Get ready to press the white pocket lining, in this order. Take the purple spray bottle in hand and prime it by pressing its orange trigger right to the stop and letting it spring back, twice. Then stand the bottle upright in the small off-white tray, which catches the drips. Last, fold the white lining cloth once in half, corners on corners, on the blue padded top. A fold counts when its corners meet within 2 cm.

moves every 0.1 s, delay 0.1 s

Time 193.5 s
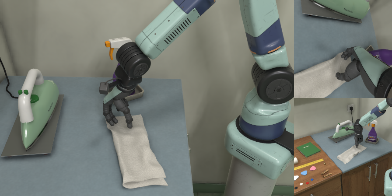C535 R481652433524595481425530558057t515511624i524583625m507583625r490540566l479539559e560531450

Ri500500501
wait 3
R500486499
R503474496
R513470482500498500500
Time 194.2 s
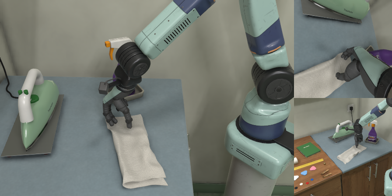C535 R480650433524595481425530559057t515511624i524583626m507583625r490540566l479539559e562530450

R525478466500497500500
R535488451500496500500
R539495445500496500500
R541499443500496499500
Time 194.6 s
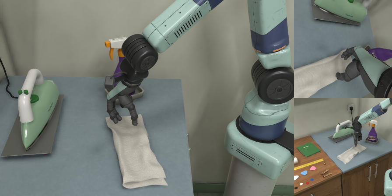C535 R488643422524595482423530556057t515511624i524583626m507583625r490540566l479539559e571527446

R541500443500496499500
R541499443499496499500
R542500443499496499500
R541500443499496499500
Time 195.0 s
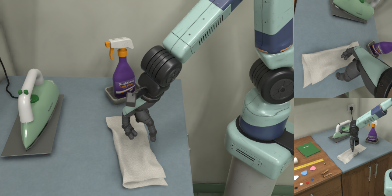C535 R502642404525595483421530553057t515511624i524583626m507583625r490540566l479539559e575526443

R540503445499496499500
R532511456
R522520470500498499500
R512524484
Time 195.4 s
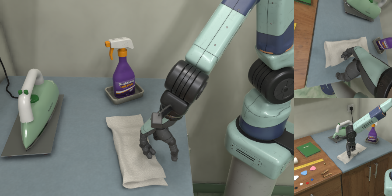C535 R513643389526595483419531550057t515511624i524583626m507583625r490540566l479539559e575526440

R505522493
R502514498
hold
R500502500
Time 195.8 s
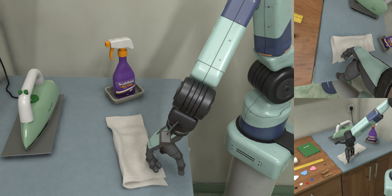C535 R516650385527595484419531549057t515511624i524583626m507583625r490540566l479539559e570528437

hold
hold
R500501500
R500502500
R500502498
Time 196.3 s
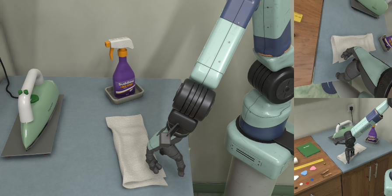C535 R516651385527595484419531549057t515511624i524583626m507583625r490540566l479539559e569528437

R501502495
R501501492
R502500491
R502500493
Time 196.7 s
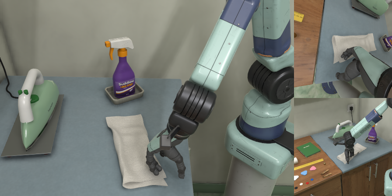C535 R516651383527595484419531549057t515511624i524583626m507583625r490540566l479539559e568529436

hold
Ri500499499
hold
hold
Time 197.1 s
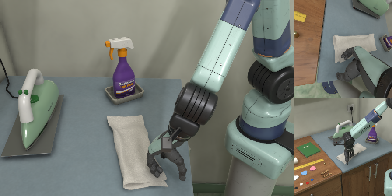C535 R516651382527595484419531549057t515511624i524583625m507583625r490540566l479539559e568529436

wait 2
R500500496i500500501
R500500493
R501500490
R501500489
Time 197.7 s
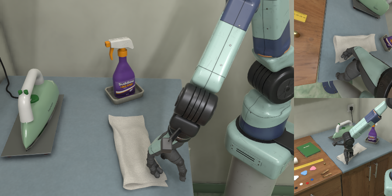C535 R516651380527595484419531549057t515511624i524583626m507583625r490540566l479539559e567529435

hold
R500500495
hold
hold
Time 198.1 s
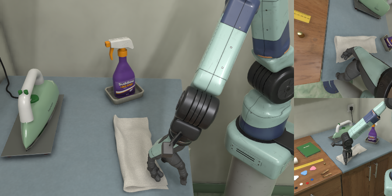C535 R517651378527595484419531549057t515511624i524583626m507583625r490540566l479539559e567529434

hold
R500491500i500500499
R500480502
R500468510500499500500
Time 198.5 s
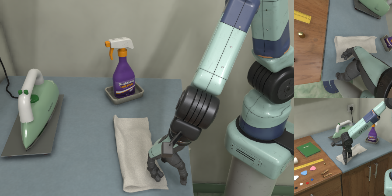C535 R517649378527595484419531549057t515511624i523582625m507583625r490540566l479539559e568529435

R501463521i500501500
R502472538500498501500
R504484554500498501500
R504496565500497501500
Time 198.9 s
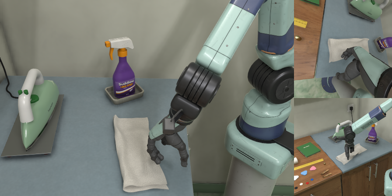C535 R517640385527595484418531548057t515511624i524583625m507583625r490540566l479539559e577526440

R505500569
R505502570501498501500
R505502570501498501500
R504502571501497501500
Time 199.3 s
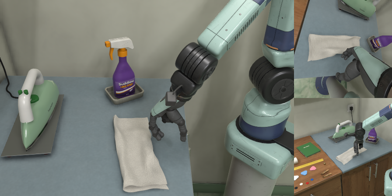C535 R518640410526595485416530545057t515511624i524583625m507583625r490540566l479539559e595523446

R504502571
R504502571501497501500
R505502571
R505502570501497501500
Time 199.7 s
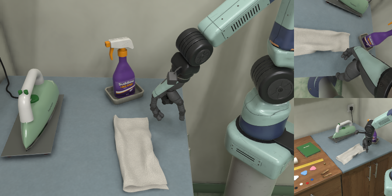C535 R519640433526596486415529543057t515511624i524583625m507583625r490540566l479539559e605524445

R505502570
R505502570501497501500
R505502571501497501500
R505502571501497501500
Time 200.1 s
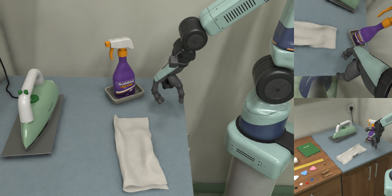C535 R520641453525596487413528541057t515511624i524583625m507583625r490540566l479539559e607524444

R505502571502497501500
R505502570
R505503568502497501500
R504502559
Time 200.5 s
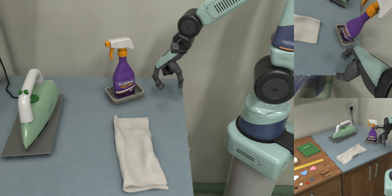C535 R522642479524596488412527539057t515511624i524583625m507583625r490540566l479539559e601523445

R503502547
R502501529
R501501515
hold
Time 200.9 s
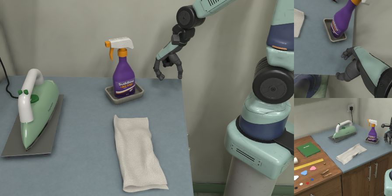C535 R523642491524596489411526538057t515511624i524583625m507583625r490540566l479539559e595523447

hold
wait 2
R496500487500497500500
R491501474500494499500
R485502458499490499500
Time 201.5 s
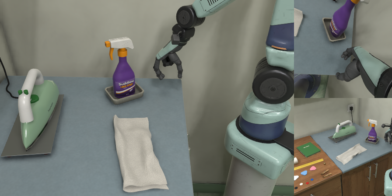C535 R522642490524596490411526536057t515511624i524583625m507583625r490540566l479539559e596523447

R481502448499487498500
R479502441499486498500
R479503438499486498500
R479503437499486498500
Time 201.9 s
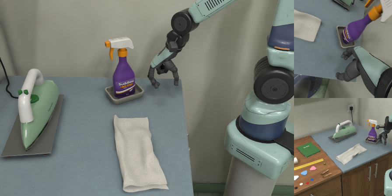C535 R516643473528596493407528524057t515511624i524583625m507583625r490540566l479539559e595523446

R479504438499486498500
R480508443499487498500
R483513452499489499500
R489518468
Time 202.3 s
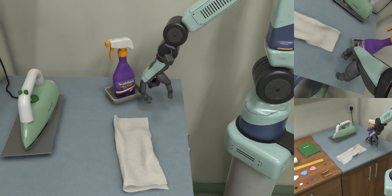C535 R510645454531595497405531509057t515511624i524583625m507583625r490540566l479539559e590524447

R495519483500496500500
R498515493
hold
hold
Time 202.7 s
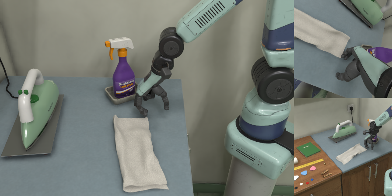C535 R508650448531595499405531504057t515511624i524583625m507583625r490540566l479539559e585524447

hold
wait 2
R501503501
R502506501
R502506501
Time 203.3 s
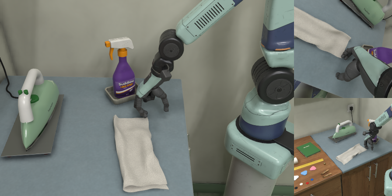C535 R508651448531595499405531504057t515511624i524583625m507583625r490540566l479539559e584524447

R501504500
R501503500
R500502500i500500501
R497501500
R492501499
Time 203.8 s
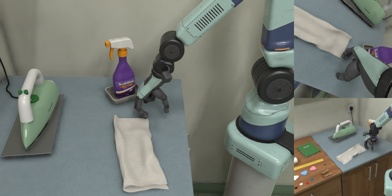C535 R508652448530595498405530504057t515511624i523583625m507583625r490540566l479539559e584524447

R488501498
R484501498
R483501498i501505500
R484501498
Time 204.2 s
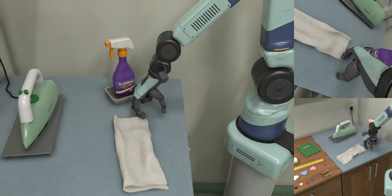C535 R505652447531595499405531504055t515511624i523579626m507583625r490540566l479539559e581525447

R489501498i501506500
Ri501507500
Ri501507500
R499501500i501508500
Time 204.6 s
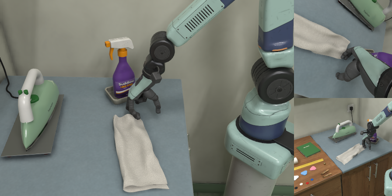C535 R501652447531595498405531504055t515511624i524580625m507583625r490540566l479539559e578526447

Ri501508500
Ri501508500
R497501499i501508500
R493501498i501508500
R489501497i501508500
R487501495
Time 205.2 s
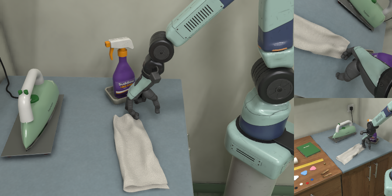C535 R500652447531595498405531504056t515511624i524582625m507583625r490540566l479539559e576526447

R486501494i500508500
R486501492
R488501493
hold
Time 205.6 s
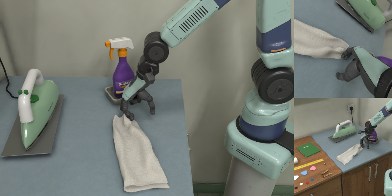C535 R496652445531595498405531504057t515511624i523583625m507583625r490540566l479539559e574526447

R496501497i501506500
hold
hold
Ri502505500
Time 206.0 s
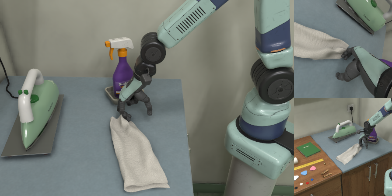C535 R494652444531595499405531504058t515511624i523585625m507583625r490540566l479539559e573527447

R500499500i502504500
R501493500
R500487499i501503500
R495483497499497504500i500499500
R487482495499494509500i499496500
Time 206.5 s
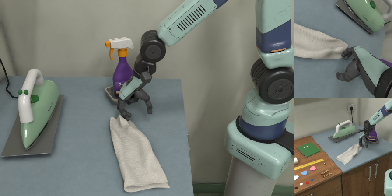C535 R494648444530595499405530504059t515511624i525588625m507583625r490540566l479539559e575526447

R480487493499491514500i499495500
R476493493499489517500
R476497493500490517500
R479499495500491515500
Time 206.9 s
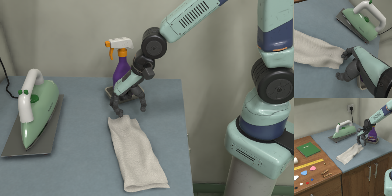C535 R486645441514599500401514493057t515511624i524583625m507583625r490540566l479539559e576526448

R485499496
R492500498500497505500
hold
hold
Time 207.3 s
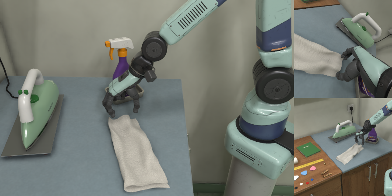C535 R482645440506600501401506488057t515511624i524583625m507583625r490540566l479539559e575526450

hold
R502510501499498501500t500505500i500495500m500495500
R504520501499496502500
R506525502499495503500t500501500i499500500m499500500
R505523501499496503500t500507500i499497500m499497500r500500499l500500499
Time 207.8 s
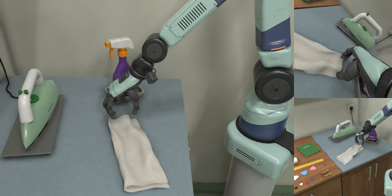C535 R483648441505600500401505486050t515514624i524580625m507580625r490540566l479539559e574527452

R503515501t499500500i500499500m499500500r500500501l500499500
Rt500508499i500495499m500495499r500500499l500500499
Rt500498500i501499500m501499500r500500501l500500501
hold
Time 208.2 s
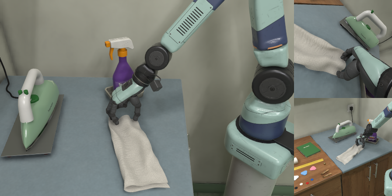C535 R484654441502600500402502483043t515519624i523577625m506577625r490540565l479539559e570528458

Rm500501501
hold
Rt500505500i500495500m500495500
hold
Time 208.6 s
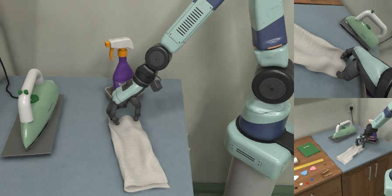C535 R484654441502600500402502483047t515516624i524577625m506578626r490540566l478539560e570528458

Ri500494500m500495500
Rt500504500i500494500m500495500
Rt500504500i500494500m500495500
Rt500504500i500494500m500495500
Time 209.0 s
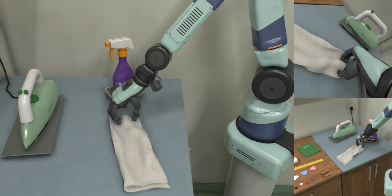C535 R484654441502600500402502483034t515522624i524570626m506571625r490540566l478539560e570528458

Rt500504500i500494500m500495500
Rt500504500i500494500m500495500
Rt499505500i500494500m500495500
Rt499505500i499494500m500495500
